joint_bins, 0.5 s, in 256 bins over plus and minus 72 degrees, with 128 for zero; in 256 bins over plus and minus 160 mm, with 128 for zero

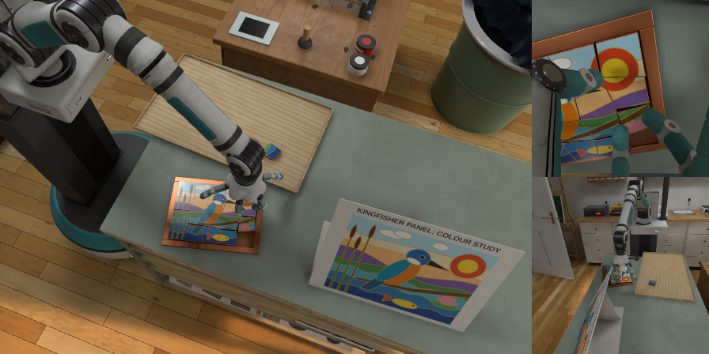R joints 10 48 80 0 51 43, 683 -111 64, 0 -1 -100, 60 -80 1, 51, tips 0 -39 146, 112 -36 129, 18 25 147, -18 25 147, -112 -36 129. Torso joints 683. Base. Camera 842 -515 1113, -11 42 -90, 94 34 4

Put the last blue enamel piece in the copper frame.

108 129 127 129 128 109 81 128 128 128 128 128 128 128 128 128 128 128 128 128 128 128 128 128 128 128
